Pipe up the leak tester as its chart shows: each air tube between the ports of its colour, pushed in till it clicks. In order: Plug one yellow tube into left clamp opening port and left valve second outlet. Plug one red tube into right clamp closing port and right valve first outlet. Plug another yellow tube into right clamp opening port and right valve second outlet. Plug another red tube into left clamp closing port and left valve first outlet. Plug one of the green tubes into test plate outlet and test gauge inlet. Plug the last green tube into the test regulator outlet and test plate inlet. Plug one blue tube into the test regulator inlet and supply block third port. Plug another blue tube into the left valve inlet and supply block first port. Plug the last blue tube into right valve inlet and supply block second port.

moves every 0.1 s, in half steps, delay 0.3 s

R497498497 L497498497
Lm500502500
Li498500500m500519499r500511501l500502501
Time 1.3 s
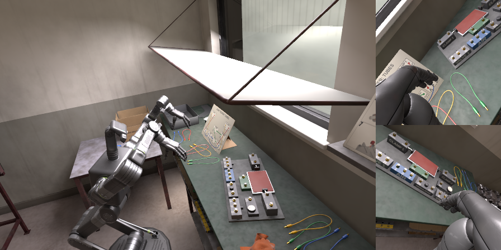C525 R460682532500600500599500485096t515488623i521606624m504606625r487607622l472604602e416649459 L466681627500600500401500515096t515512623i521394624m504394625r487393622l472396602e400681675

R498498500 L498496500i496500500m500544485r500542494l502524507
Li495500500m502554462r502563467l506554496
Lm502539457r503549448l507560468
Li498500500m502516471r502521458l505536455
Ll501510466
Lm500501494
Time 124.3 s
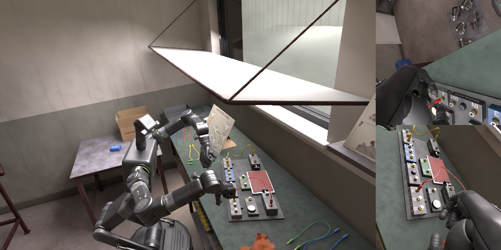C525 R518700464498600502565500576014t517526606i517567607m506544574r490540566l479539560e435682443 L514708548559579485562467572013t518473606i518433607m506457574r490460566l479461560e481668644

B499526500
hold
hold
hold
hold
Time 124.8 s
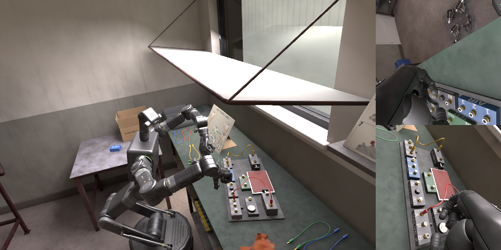C525 R518700483498600501565500576014t517526606i517567607m506544574r490540566l479539560e435683461 L514708567559579485562467572013t518473606i518433607m506457574r490460566l479461560e481668662

hold
hold
hold
hold
hold
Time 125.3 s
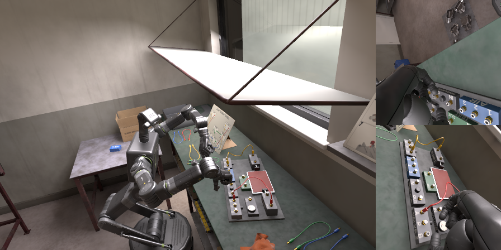C525 R518700482498600502565500576014t517526606i517567607m506544574r490540566l479539560e435682461 L514708566559579485562467572013t518473606i518433607m506457574r490460566l479461560e481668662

hold
hold
E503500
E519500
E548500
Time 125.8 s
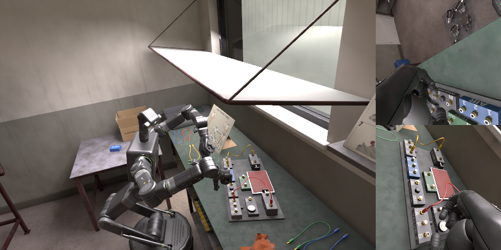C525 R518700481498600502565500576014t517526606i517567607m506544574r490540566l479539560e435683461 L514708565559579485562467571013t518473606i518433607m506457574r490460566l479461560e481668661

E583500
E613500
E633500
E638500
E628500
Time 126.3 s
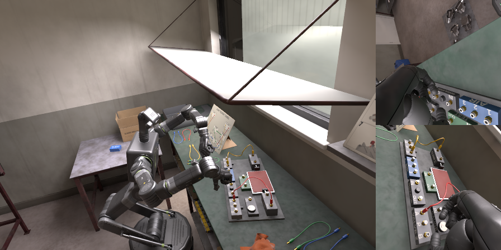C525 R518700482498600502565500576014t517526606i517567607m507544574r490540566l479539560e435682461 L514708565559579485562467571013t518473606i518433607m506457574r490460566l479461560e481668661

E603500
E568500
hold
hold
hold
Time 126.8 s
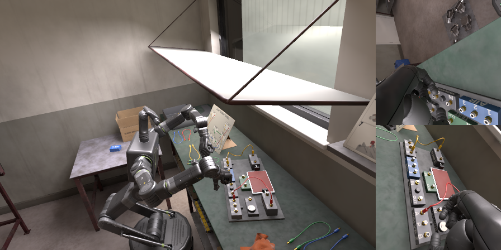C525 R518700482498600502565500576014t517526606i517567607m506544574r490540566l479539560e435682461 L514708565559579485562467571013t518473606i518433607m506457574r490460566l479461560e481668661

hold
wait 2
L491508511
L484522523
L476536537505504499500
L471542546513508498500
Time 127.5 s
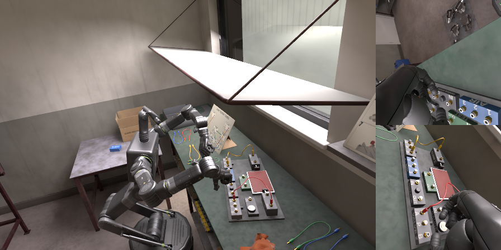C525 R518700482498600502565500576014t517526606i517567607m506544574r490540566l479539560e435682461 L514708565559579485562467571013t518473606i518433607m506457574r490460566l479461560e481668662

L469548554526516494500
L470550557538522494500e495488501
L471548559546528492500
L472546560551530492500
L478544563553530491500
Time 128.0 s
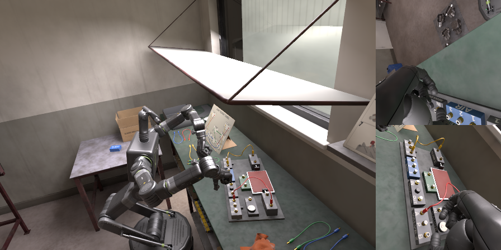C525 R518700482498600502565500576014t517526606i517567607m506544574r490540566l479539560e435682461 L508718576561579490566457562013t518473606i518433607m506457574r490460566l479461560e480669668

L482540564553530491500
L486534565553528491500e497480473
L486532568553528491500e495478472
L484528576555526492500e495480476
L482526584554524494500e497486482
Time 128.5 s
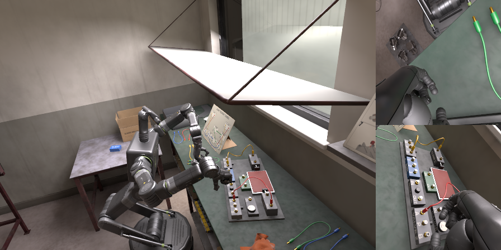C525 R518700481498600502565500576014t517526606i517567607m506544574r490540566l479539560e435682461 L503729591566574508572434519013t518473606i518433607m506457574r490460566l479461560e479665664

L478524596555518497500e495486488
L474522610555512501500e495490497
L472518622548500509500e494496519
L470514630537486516500e491504548
L469508632522472526500e485514574
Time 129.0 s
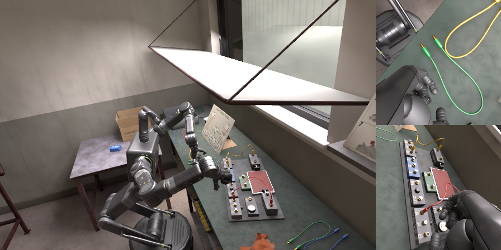C525 R518700482498600502565500576014t517526606i517567607m506544574r490540566l479539560e435682461 L500736610573564524568431476013t518473606i518433607m506457574r490460566l479461560e478661661

L469504632508462534500e473516600
L473502623494458538500
L477500613484458539500
L479504605479460541500
L482506600475462539500e444538597
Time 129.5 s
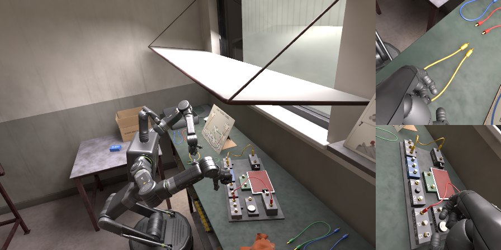C525 R518700482498600502565500576014t517526606i517567607m506544574r490540566l479539560e436683461 L492739642557566549582452469014t518473606i518433607m506457574r490460566l479461560e474663675

L483510590475466536500
L485514579476472530500
L487518564479478525500
L490522550482484520500
L495522529487488515500
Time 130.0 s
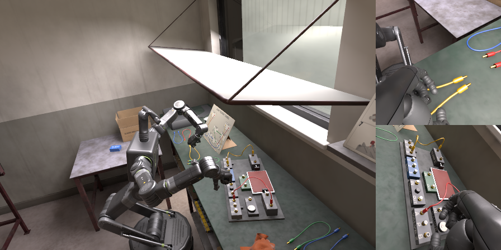C525 R518700482498600502565500576014t517526606i517567607m507544574r490540566l479539560e435682461 L485742669511589545598484508014t518473606i518433607m506457574r490460566l479461560e459674704

L497518517492492509500
L499510506495496504500
hold
hold
hold
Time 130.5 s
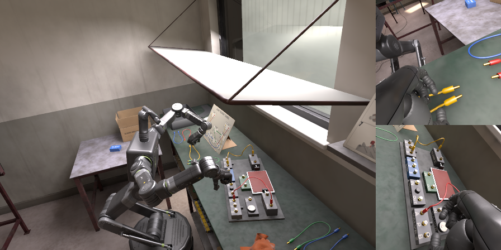C525 R518700482498600502565500576014t517526606i517567607m507544574r490540566l479539560e435682461 L483747678494594534598499520014t518473606i518433607m506457574r490460566l479461560e456679709

hold
hold
L500498500
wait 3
L494504506500498500500
L491510511500496500500
L489518515500494500500
L489522515500494500500
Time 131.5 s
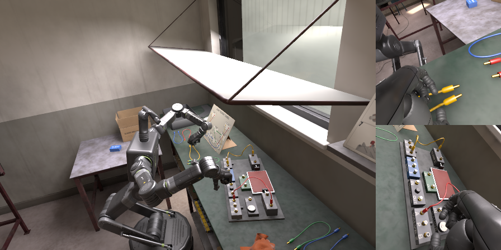C525 R518700482498600502565500576014t517526606i517567607m506544574r490540566l479539560e435682461 L483747678493594533598500521014t518473606i518433607m506457574r490460566l479461560e456680709

L491526511e496506502
L495526509500498500500
L498524503
L498520503
L497514501
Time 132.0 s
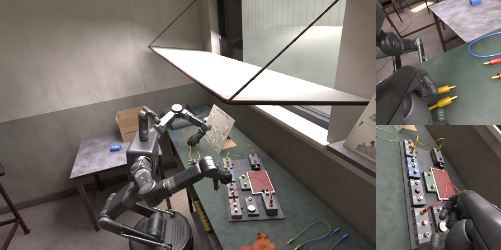C525 R518700482498600502565500576014t517526606i517567607m506544574r490540566l479539560e435683461 L481753681491594533597500525014t518473606i518433607m506457574r490460566l479461560e455682711

L499510502
L505508503
L510506506i499500501
L515504506
L517502507
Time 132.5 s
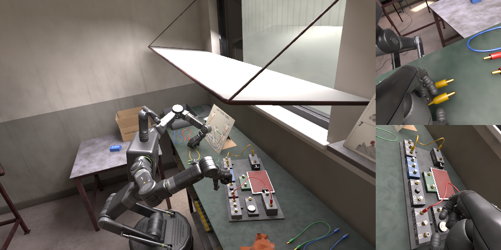C525 R518700482498600502565500576014t517526606i517567607m507544574r490540566l479539560e435683461 L481757681491594533597500525013t518473606i518433607m506457574r490460566l479461560e456684710

L519502506
L519504506t500497500i500503500
Lt500495500i501506500
L504504505
L501506503i501505500
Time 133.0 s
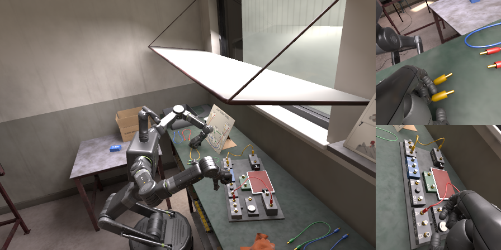C525 R518700482498600502565500576014t517526606i517567607m506544574r490540566l479539560e436683461 L485757682491594533597501525014t518473606i517432608m506457574r490460566l479461560e457684709

Li501505500
L498508503t500499500i500505499
Lt499498500i500505499
Lt499497500i500505500
L501508503i499500500
